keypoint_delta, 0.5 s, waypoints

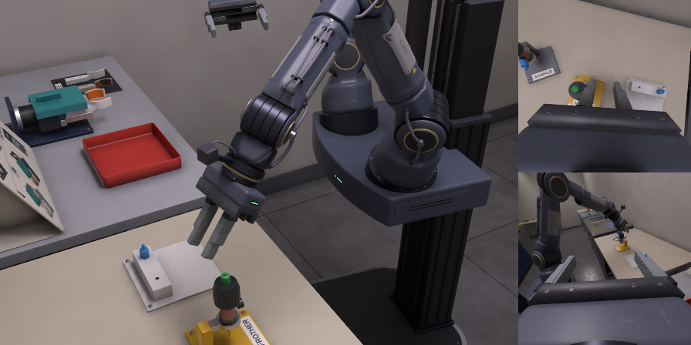R -56 445 1335, 19 14 -97, -98 6 -18, 110. L -106 606 751, -49 80 -35, -59 0 81, 33. Camera 791, -1 53 85, 100 2 0

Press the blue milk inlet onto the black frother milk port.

R500500500500500500500500500 L398581597497498582445498562
